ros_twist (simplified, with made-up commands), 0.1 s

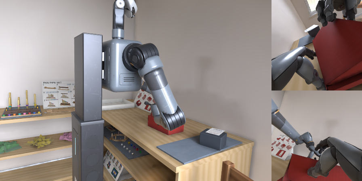R 479 140 925, 47 67 -57, 75 5 66, 64, tips 18 5 124, 27 85 125, 6 85 125, -13 40 67. L 593 183 826, -21 -2 -98, -16 99 1, 96, tips 17 10 123, 29 -105 124, 6 -105 125, -13 -40 67. Base. Camera -354 -895 1216, 50 86 -13, 87 -50 3

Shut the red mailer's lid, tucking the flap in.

right_twist: {linear: {x: -0.036, y: -0.035, z: -0.031}, angular: {x: -0.02, y: -0.16, z: 0.15}}
right_gripper: {position: 0.044}
right_thumb: {thumb_x: 0.000, thumb_y: 0.000, thumb_z: 0.000}
right_index: {index_x: 0.000, index_y: 0.000, index_z: 0.000}
right_middle: {middle_x: 0.000, middle_y: 0.000, middle_z: 0.000}
right_ring: {ring_x: 0.000, ring_y: 0.000, ring_z: 0.000}
left_twist: {linear: {x: -0.010, y: -0.018, z: 0.008}, angular: {x: 0.04, y: -0.04, z: 0.04}}
left_gripper: {position: 0.096}
left_thumb: {thumb_x: -0.009, thumb_y: 0.006, thumb_z: -0.011}
left_index: {index_x: 0.000, index_y: 0.000, index_z: 0.000}
left_middle: {middle_x: 0.000, middle_y: 0.000, middle_z: 0.000}
left_ring: {ring_x: 0.000, ring_y: 0.000, ring_z: 0.000}
cmd_vel: {linear: {x: 0.000, y: 0.000}, angular: {z: 0.00}}
